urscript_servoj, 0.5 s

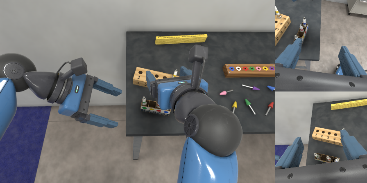R joints -10 7 102 20 -57 157, 622 -53 233, 71 42 -57, 51 -86 0, 80. L joints 0 3 99 50 -84 110, 508 47 184, 25 -76 -60, -95 -31 0, 80. Torso joints 831. Base. Camera 352 -69 607, 46 16 -87, 36 -93 3
servoj([-0.1779, 0.1232, 1.7805, 0.3505, -0.9981, 2.7321]) # right
rq_move(38) # right
servoj([0.0049, 0.0576, 1.7286, 0.8756, -1.4622, 1.9279]) # left
rq_move(38) # left
set_torso([0.831])
set_base([0.000, 0.000, 0.0000])

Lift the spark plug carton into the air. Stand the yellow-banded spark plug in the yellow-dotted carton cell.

servoj([-0.1773, 0.1204, 1.7858, 0.3516, -1.0001, 2.7319]) # right
servoj([0.0038, 0.0548, 1.7341, 0.8748, -1.4631, 1.9294]) # left
set_base([0.070, 0.028, -0.0949])
